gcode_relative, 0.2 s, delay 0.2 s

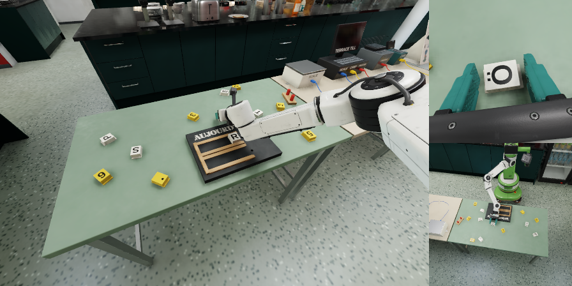R 1032 -184 30, 77 -19 -61, -24 -97 1, 60. Base. Head -29 47. Camera 512 156 495, 60 -33 -73, -48 -87 0

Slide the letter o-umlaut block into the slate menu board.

G91 G1 X0.0 Y0.0 Z0.0 A0.0 B0.0 C0.0 S35.6
